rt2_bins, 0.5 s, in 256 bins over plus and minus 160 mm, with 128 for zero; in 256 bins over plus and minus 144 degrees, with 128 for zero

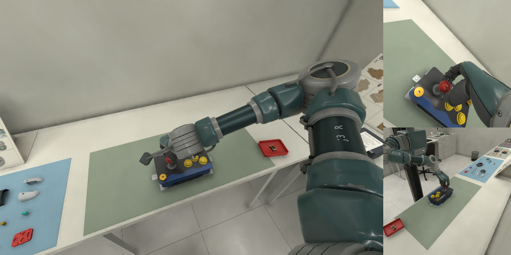R 473 -75 101, -1 0 -100, 99 17 -1, 26, tips 14 25 124, 24 66 126, 6 66 124, -10 43 56, -22 42 51. Base. Head -20 46. Camera 128 -32 610, 65 -24 -72, -34 -94 0

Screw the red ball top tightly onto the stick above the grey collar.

0 128 127 128 128 128 72 226 129 132 126 128 127 128 128 127 128 128 128 128 128 128 128 128 128 128 128 128
